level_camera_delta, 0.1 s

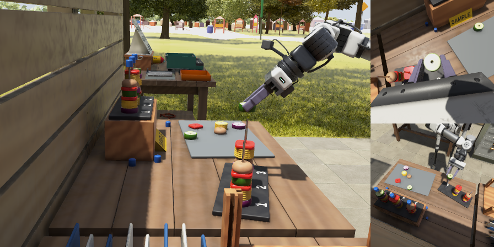R 170 207 979, -69 71 13, 18 -1 98, 40. Base. Camera 403, 1 26 97, 100 -3 0

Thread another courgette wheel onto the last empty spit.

R501507495500500500496 B500500500
